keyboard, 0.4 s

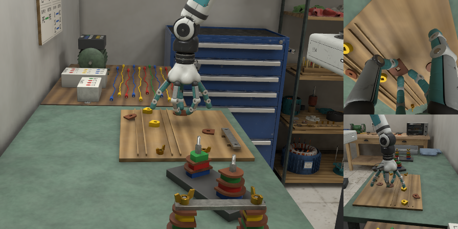R 50 387 1269, 0 100 1, 15 1 -99, 36, tips 0 -24 145, 93 -30 143, 16 21 145, -16 22 145, -91 -29 144. Base. Camera 451, 1 31 95, 100 -4 0

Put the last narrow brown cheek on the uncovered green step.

> r5 x15 index -1 0 0
